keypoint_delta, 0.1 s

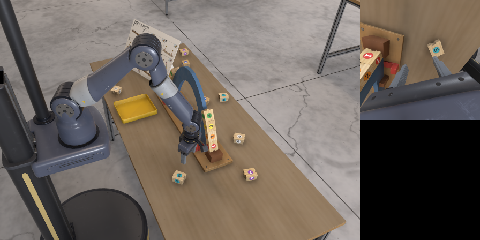R 44 1052 943, -4 99 11, -55 6 -83, 66. Base. Camera 1170, 0 67 74, 100 -1 0

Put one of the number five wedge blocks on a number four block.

R471529483500505488513499480 B500500500
